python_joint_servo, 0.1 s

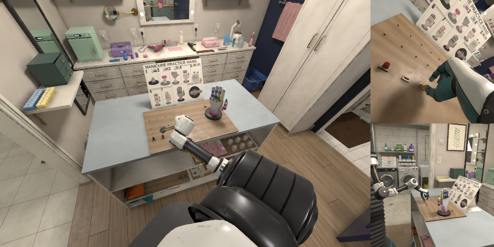R joints -3 29 104 -6 -68 44, 433 -454 50, 6 -18 -98, 81 -56 15, 5, tips 16 33 124, 15 62 125, 7 43 74, -10 41 66, -22 39 60. Torso joints 375. Base. Head -48 46. Camera 55 -65 677, 45 -51 -73, -74 -67 1
arm.servo_j([-0.058, 0.511, 1.822, -0.110, -1.186, 0.776])
arm.gripper.move(0.005)
arm.move_thumb(0.016, 0.033, 0.124)
arm.move_index(0.015, 0.062, 0.125)
arm.move_middle(0.007, 0.043, 0.074)
arm.move_ring(-0.010, 0.041, 0.066)
arm.move_little(-0.022, 0.039, 0.060)
torso.move(0.375)
base.move(0.000, 0.000, 0.000)
head.move(-0.836, 0.799)

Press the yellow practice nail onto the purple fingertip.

arm.servo_j([-0.060, 0.502, 1.809, -0.120, -1.170, 0.777])
arm.move_middle(0.007, 0.044, 0.074)
arm.move_little(-0.022, 0.040, 0.059)
head.move(-0.833, 0.799)
